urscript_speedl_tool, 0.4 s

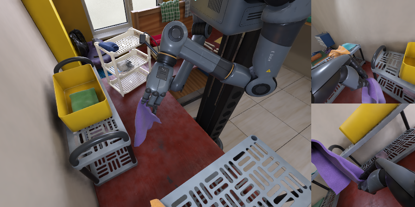R -41 581 419, 13 26 -96, -99 14 -10, 0, tips 16 36 125, 24 53 126, 6 53 125, -13 48 121. L -44 386 357, -36 93 3, 8 0 100, 0, tips 16 -36 125, 24 -52 125, 6 -53 125, -13 -47 121. Base. Camera 743, -2 75 66, 100 3 0

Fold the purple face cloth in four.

speedl(in_tool([0.010, 0.007, -0.037, 0.01, -0.16, -0.05]), a=5) # right
rq_move(255) # right
set_thumb([0.000, 0.000, 0.000]) # right
set_index([0.000, 0.000, 0.000]) # right
set_middle([0.000, 0.000, 0.000]) # right
set_ring([0.000, 0.000, 0.000]) # right
speedl(in_tool([-0.004, 0.000, 0.007, -0.08, 0.02, 0.17]), a=5) # left
rq_move(255) # left
set_thumb([0.000, 0.000, 0.000]) # left
set_index([0.000, 0.000, 0.000]) # left
set_middle([0.000, 0.000, 0.000]) # left
set_ring([0.000, 0.000, 0.000]) # left
set_base([0.000, 0.000, 0.000])
